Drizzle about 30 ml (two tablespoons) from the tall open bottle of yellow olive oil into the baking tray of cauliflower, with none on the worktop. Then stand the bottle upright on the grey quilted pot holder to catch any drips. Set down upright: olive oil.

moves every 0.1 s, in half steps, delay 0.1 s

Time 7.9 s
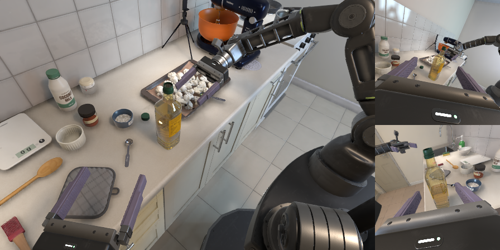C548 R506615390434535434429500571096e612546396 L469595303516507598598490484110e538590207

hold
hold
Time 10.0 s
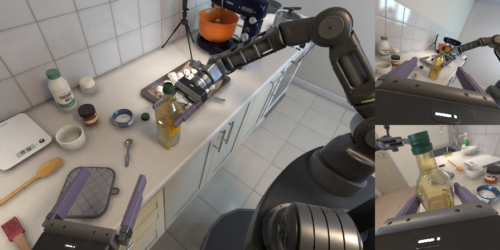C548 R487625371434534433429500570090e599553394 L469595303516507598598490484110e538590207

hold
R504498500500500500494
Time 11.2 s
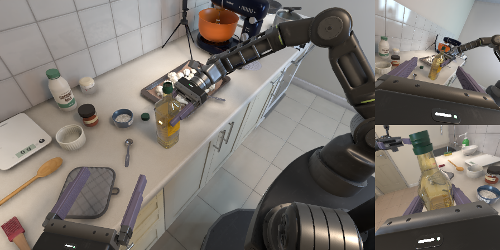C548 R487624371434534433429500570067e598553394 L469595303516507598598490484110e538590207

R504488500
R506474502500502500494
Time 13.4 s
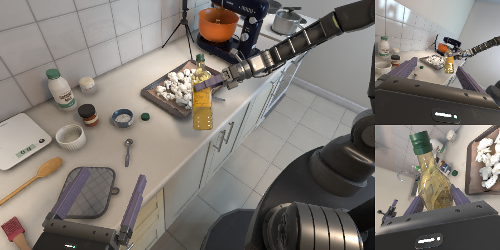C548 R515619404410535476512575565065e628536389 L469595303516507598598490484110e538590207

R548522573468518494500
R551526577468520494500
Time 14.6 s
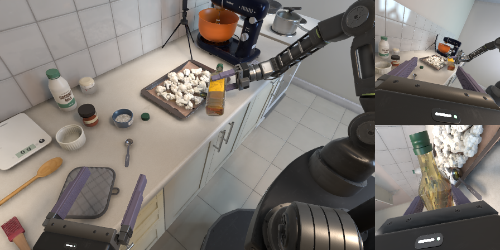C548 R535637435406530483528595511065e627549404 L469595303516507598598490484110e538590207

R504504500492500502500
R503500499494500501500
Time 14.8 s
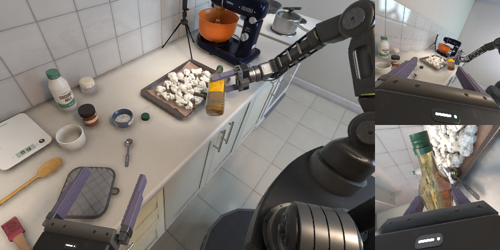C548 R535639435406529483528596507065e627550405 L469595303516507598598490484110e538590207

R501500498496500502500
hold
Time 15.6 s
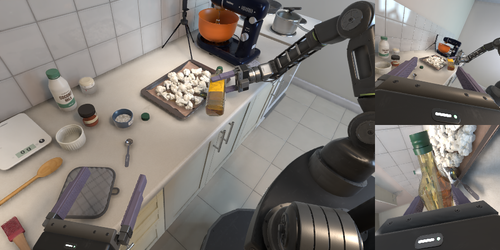C548 R535639435406528482527596505065e626551406 L469595303516507598598490484110e538590207

hold
hold
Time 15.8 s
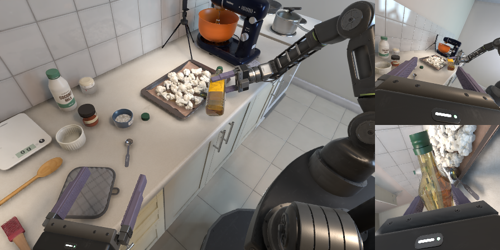C548 R535639435406528482527596505065e626551406 L469595303516507598598490484110e538590207

hold
hold
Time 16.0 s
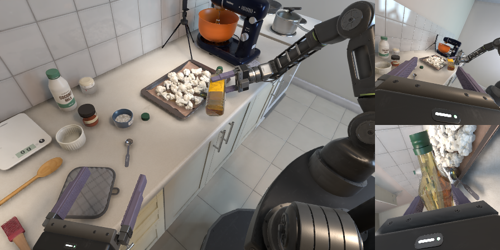C548 R535639435406528482527596505065e626551406 L469595303516507598598490484110e538590207

hold
hold
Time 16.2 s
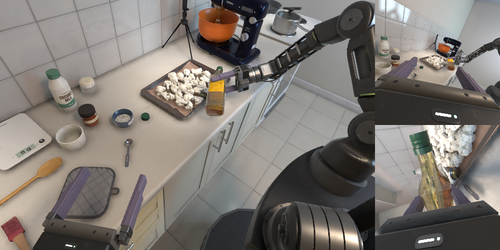C548 R535639435406528482527596506065e626551406 L469595303516507598598490484110e538590207

hold
hold
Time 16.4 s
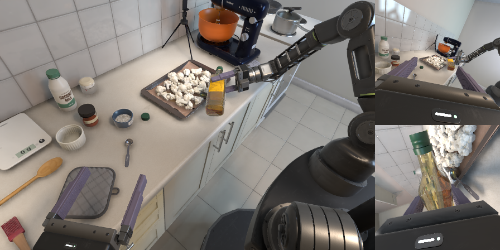C548 R535639435406528482527596505065e626551406 L469595303516507598598490484110e538590207

hold
hold
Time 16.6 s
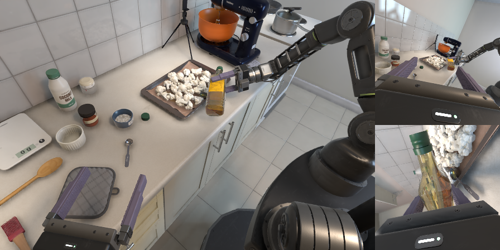C548 R535639435406528482527596505065e626551406 L469595303516507598598490484110e538590207

hold
hold
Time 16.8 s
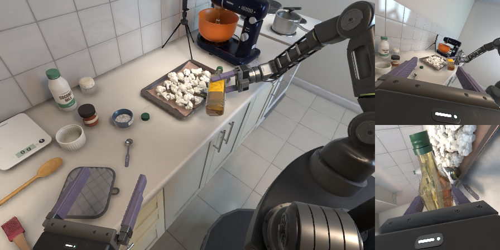C548 R535639435406528482527596505065e626551406 L469595303516507598598490484110e538590207

hold
hold
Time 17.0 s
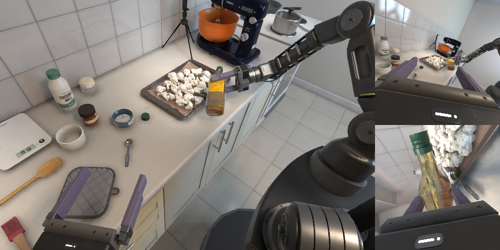C548 R535639435406528482527596505065e626551406 L469595303516507598598490484110e538590207

hold
hold
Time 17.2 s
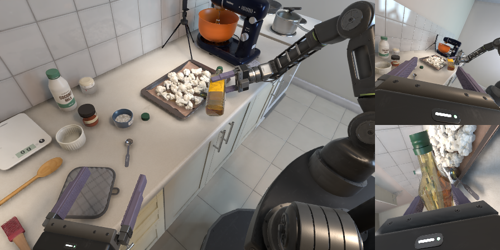C548 R535639435406528482527596505065e626551406 L469595303516507598598490484110e538590207

hold
R503496502
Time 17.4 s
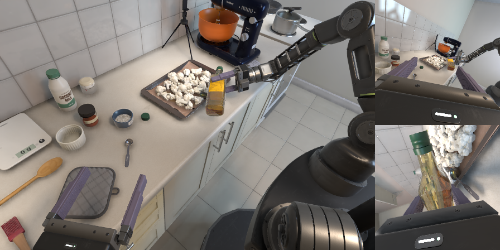C548 R535639435406528482527596505065e626551406 L469595303516507598598490484110e538590207

R506496506497500501500
R506498509493500500500
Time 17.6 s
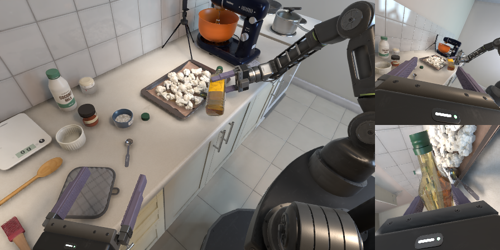C548 R535639436406528482527596505065e626551406 L469595303516507598598490484110e538590207

R506496509489500502500
R506496506489500502500
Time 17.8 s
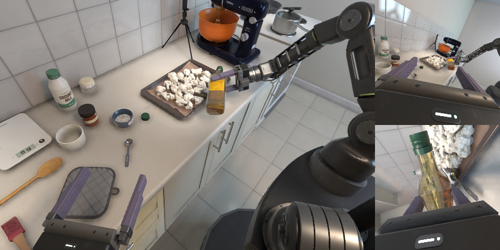C548 R536639437406527481527596503065e626552407 L469595303516507598598490484110e538590207

R505496503492500502500
R503496502494500501500
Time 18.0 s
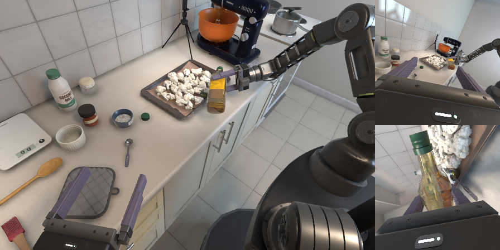C548 R536639437405526480526596499065e626553407 L469595303516507598598490484110e538590207

hold
hold
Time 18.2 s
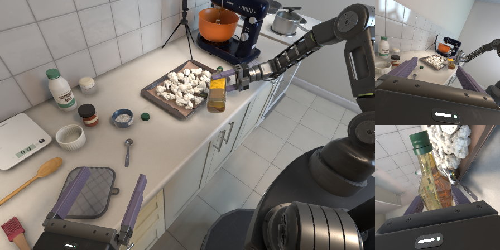C548 R536639438405525480526596498065e626554408 L469595303516507598598490484110e538590207

hold
hold
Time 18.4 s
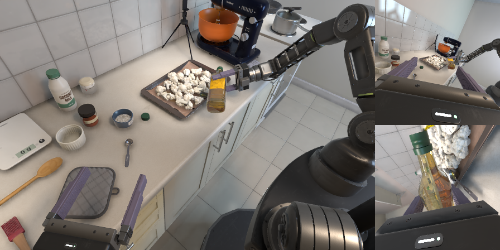C548 R536639438405525480526596498065e626554408 L469595303516507598598490484110e538590207

hold
R501494498
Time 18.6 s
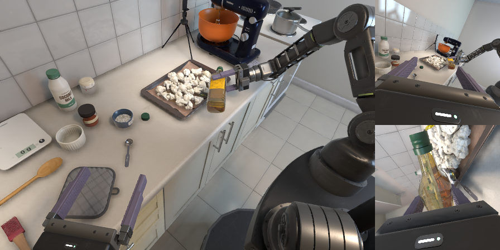C548 R536639438405525480526596498065e626554408 L469595303516507598598490484110e538590207

hold
R501496498
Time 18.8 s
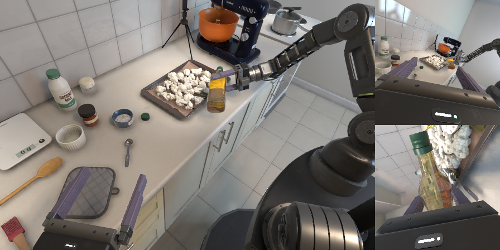C548 R536639438405525480526596498065e626554408 L469595303516507598598490484110e538590207

hold
hold
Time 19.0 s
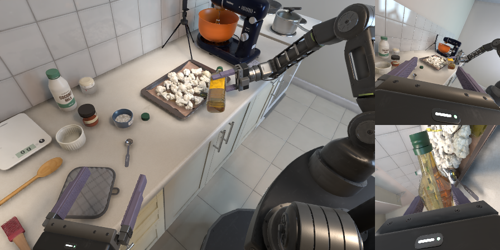C548 R536639438405525480526596498065e626553408 L469595303516507598598490484110e538590207

hold
hold
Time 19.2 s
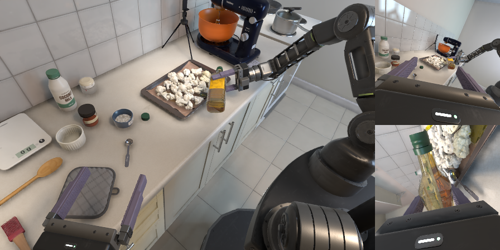C548 R536639438405525480526596498065e626554408 L469595303516507598598490484110e538590207

hold
hold
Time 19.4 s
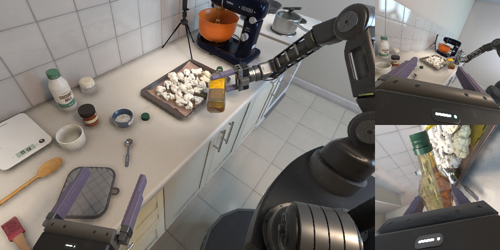C548 R536639438405525480526596498065e626554408 L469595303516507598598490484110e538590207

hold
hold
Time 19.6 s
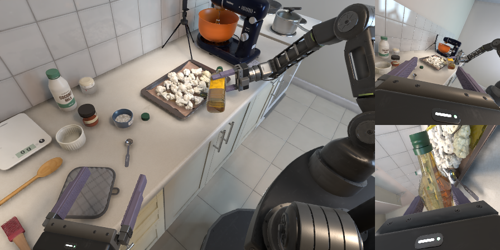C548 R536639438405525480526596498065e626554408 L469595303516507598598490484110e538590207

hold
hold
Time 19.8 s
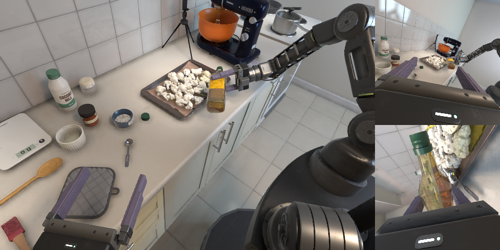C548 R536639438405525480526596498065e626554408 L469595303516507598598490484110e538590207

hold
hold
